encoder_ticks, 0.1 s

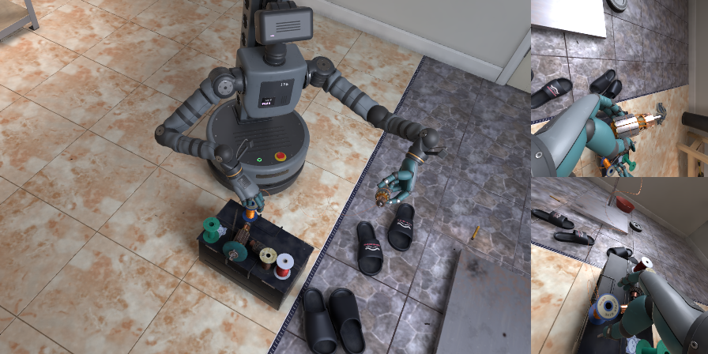R joints 18 54 -23 127 58 -71 17, 383 -150 283, -8 12 -99, 86 51 -1, 81, tips 15 1 125, 23 96 126, 6 97 125, -10 40 65, -21 39 59. L joints 74 36 -25 54 82 -90 83, 601 200 515, 11 -97 -21, -57 -24 79, 34, tips 14 -22 124, 23 -72 125, 5 -70 125, -10 -43 56, -22 -42 51. Torso joints 114. Camera 1254 -508 1595, -57 26 -78, 29 95 11
2251,2663,1787,3493,2711,1237,2245,81,15,1,125,23,96,126,6,97,125,-10,40,65,-21,39,59,2896,2453,1759,2664,2979,1021,2994,34,14,-22,124,23,-72,125,5,-70,125,-10,-43,56,-22,-42,51,114

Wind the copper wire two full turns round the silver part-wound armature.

2216,2643,1763,3476,2662,1275,2236,76,15,5,125,23,94,126,6,94,125,-10,40,67,-21,39,58,2895,2454,1760,2665,2980,1021,2994,20,18,-57,112,21,-54,120,6,-53,119,-11,-43,56,-21,-41,52,115
